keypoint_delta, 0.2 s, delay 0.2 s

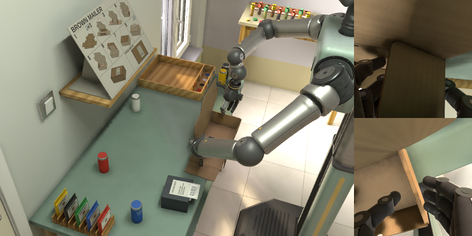R 298 1116 1444, -11 99 6, 61 2 79, 35, tips 0 -28 145, 23 24 146, 0 24 146, -23 23 146. L 181 1190 1280, 17 57 80, -98 3 19, 48, tips 0 40 144, 23 -49 145, 0 -26 146, -23 -26 146. Base. Camera 2023, 3 63 77, 100 -4 0

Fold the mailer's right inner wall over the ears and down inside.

R489496503509502512535500465t500503500m500500500r500500500 L506514495508501495479507501t500493499i500513501m500500500r500500500 B500500500
